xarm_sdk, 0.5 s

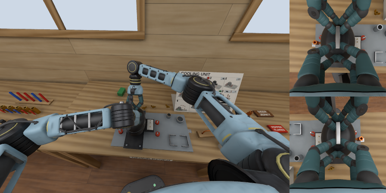R 475 -67 174, -47 17 -87, 36 93 -1, 3, tips 19 -8 129, 19 11 130, -19 3 129, -19 -6 130. L 410 -42 174, 47 -17 -87, -35 -94 -1, 3, tips 19 9 129, 19 -10 131, -19 -6 130, -19 3 129. Base. Camera 133 -23 617, 67 -20 -72, -28 -96 0
right.set_servo_cartesian([475.3, -67.4, 174.1, -179.7, -30.0, 158.9])
right.set_gripper_position(20)
right.move_thumb(18.5, -8.0, 129.4)
right.move_index(18.6, 10.8, 130.2)
right.move_middle(-18.6, 2.9, 129.4)
right.move_ring(-18.6, -5.9, 129.8)
left.set_servo_cartesian([409.8, -41.6, 173.9, -179.6, -29.8, -20.4])
left.set_gripper_position(20)
left.move_thumb(18.6, 9.1, 129.1)
left.move_index(18.6, -9.7, 130.6)
left.move_middle(-18.6, -5.6, 129.7)
left.move_ring(-18.6, 3.2, 129.3)
base.move(0.0, 0.0, 0.0)

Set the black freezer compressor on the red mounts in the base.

right.set_servo_cartesian([476.3, -67.5, 183.7, -179.6, -30.1, 158.9])
right.set_gripper_position(3)
right.move_thumb(18.5, 23.2, 106.0)
right.move_index(18.6, -33.8, 89.4)
right.move_middle(-18.6, -38.5, 86.7)
right.move_ring(-18.6, 36.6, 88.0)
left.set_servo_cartesian([409.6, -41.6, 183.7, -180.1, -29.7, -20.2])
left.set_gripper_position(3)
left.move_thumb(18.6, -21.3, 107.3)
left.move_index(18.6, 35.6, 88.2)
left.move_middle(-18.6, 37.1, 87.3)
left.move_ring(-18.6, -36.7, 88.2)
base.move(0.1, -0.1, 0.0)
